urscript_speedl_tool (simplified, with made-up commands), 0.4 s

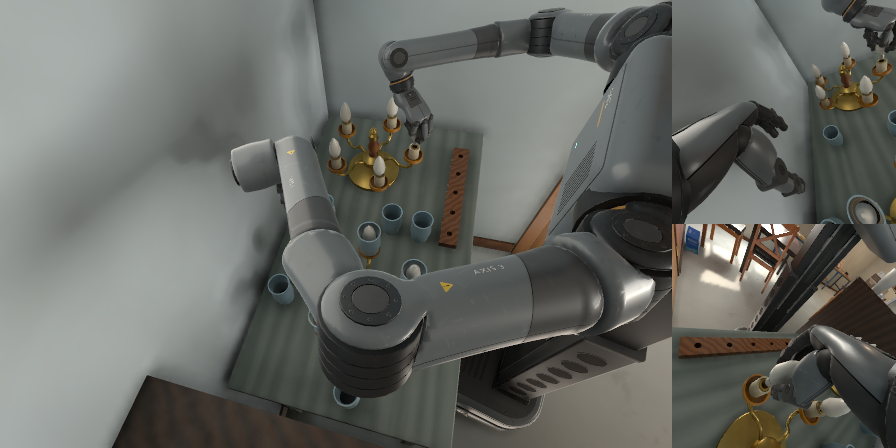R 162 816 782, 0 100 1, 53 1 -85, 26, tips 16 24 123, 25 68 125, 6 66 124, -13 42 57. L -169 654 496, 0 100 0, 19 0 -98, 76, tips 16 0 124, 28 -93 125, 6 -93 125, -13 -40 67. Base. Camera 1018, -7 86 51, 100 8 0

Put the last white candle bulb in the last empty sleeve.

right: speedl(in_tool([0.000, -0.001, 0.006, -0.02, 0.02, 0.00]), a=5)
right: rq_move(225)
right: set_thumb([0.000, 0.000, 0.000])
right: set_index([0.000, 0.000, 0.000])
right: set_middle([0.000, 0.000, 0.000])
right: set_ring([0.000, 0.000, 0.000])
left: speedl(in_tool([0.000, 0.000, 0.000, 0.00, 0.00, 0.00]), a=5)
left: rq_move(53)
left: set_thumb([0.000, 0.000, 0.000])
left: set_index([0.000, 0.000, 0.000])
left: set_middle([0.000, 0.000, 0.000])
left: set_ring([0.000, 0.000, 0.000])
set_base([0.000, 0.000, 0.000])
